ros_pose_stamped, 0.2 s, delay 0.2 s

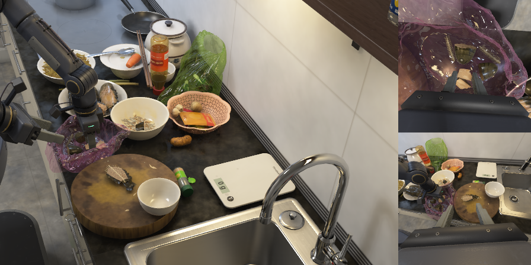R 267 -397 259, 76 20 -62, 26 -97 1, 54. L 403 -181 18, 5 -1 -100, 2 100 -1, 35. Camera 130 -1452 1079, 35 71 -62, 91 -40 6
right_pose: {position: {x: 0.2674, y: -0.3973, z: 0.2586}, orientation: {x: -0.891, y: -0.118, z: -0.434, w: 0.054}}
right_gripper: {position: 0.0542}
left_pose: {position: {x: 0.4034, y: -0.1812, z: 0.0182}, orientation: {x: 0.012, y: 1.000, z: -0.003, w: 0.026}}
left_gripper: {position: 0.0347}

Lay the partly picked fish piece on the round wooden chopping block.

right_pose: {position: {x: 0.2674, y: -0.3974, z: 0.2586}, orientation: {x: -0.891, y: -0.118, z: -0.434, w: 0.054}}
left_pose: {position: {x: 0.4026, y: -0.1815, z: 0.0376}, orientation: {x: 0.012, y: 1.000, z: -0.003, w: 0.027}}
left_gripper: {position: 0.0340}
